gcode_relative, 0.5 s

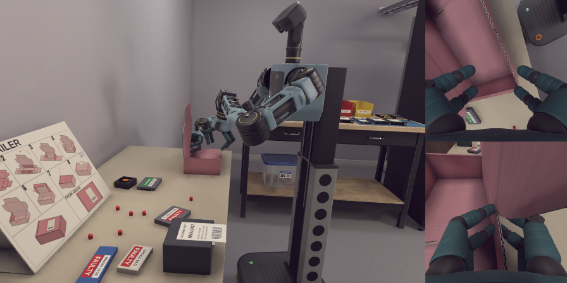R 485 -178 51, 32 87 -36, 95 -31 9, 0, tips 18 -7 129, 19 6 128, -19 5 129, -19 -7 128. L 366 12 116, 14 -14 -98, -82 54 -19, 56, tips 19 36 119, 19 -36 119, -19 -36 118, -19 36 119. Base. Camera 497 1247 464, -9 -96 -25, -100 8 3

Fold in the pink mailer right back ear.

T1 G91 G1 X0.0 Y-0.3 Z-0.1
T2 G91 G1 X-3.6 Y-5.4 Z1.5 A1.5 B0.4 C3.6 S56.4
